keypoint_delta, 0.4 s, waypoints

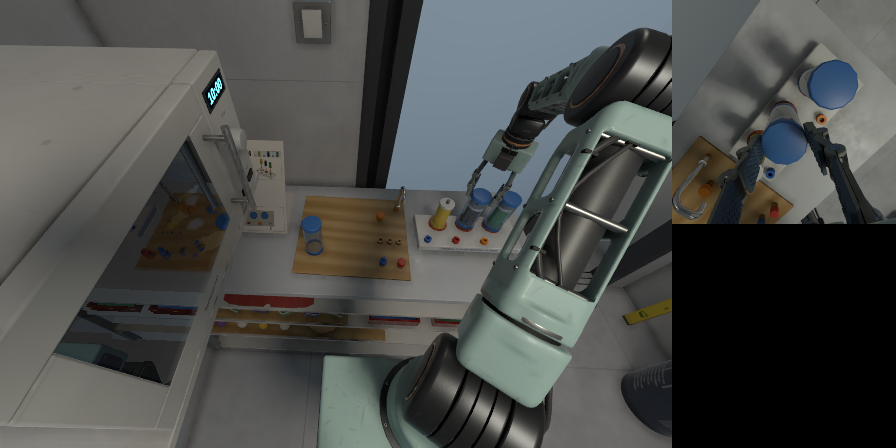R 426 581 554, -1 100 0, 80 1 -61, 56. Base. Camera 760, 0 79 61, 100 0 0

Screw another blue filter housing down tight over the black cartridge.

R499507500520501513483500489 B500500500
